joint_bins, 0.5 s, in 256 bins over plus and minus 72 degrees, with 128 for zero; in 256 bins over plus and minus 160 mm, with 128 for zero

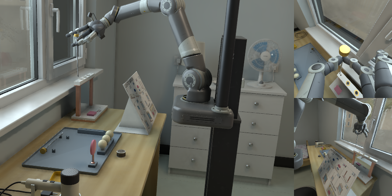R joints 33 22 3 83 35 78 -27, 721 -151 453, 63 53 -57, 67 -74 5, 0, tips 0 -13 175, 30 106 172, 0 9 178, -30 95 177. Torso joints 692. Base. Camera 86 1724 653, 12 -96 -25, -99 -14 5

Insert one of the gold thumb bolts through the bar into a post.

132 130 129 130 134 128 120 0 128 128 128 128 128 128 128 128 128 128 128 128 128 128 128 128
